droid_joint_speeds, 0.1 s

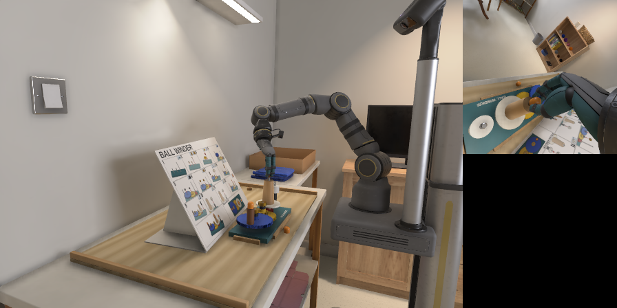R joints 22 30 62 89 12 72 -89, 379 259 171, 0 1 -100, -51 86 0, 10, tips 12 28 105, 20 51 105, 5 50 105. Torso joints 439. Base. Camera 68 1223 391, 42 -90 -15, -91 -42 1

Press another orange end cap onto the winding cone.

[-0.01, 0.02, -0.01, 0.01, -0.01, -0.02, -0.01, 1.00, 0.000, 0.000, 0.000, 0.000, 0.000, 0.000, 0.000, 0.000, 0.000, 0.000, 0.000, 0.000, 0.00]
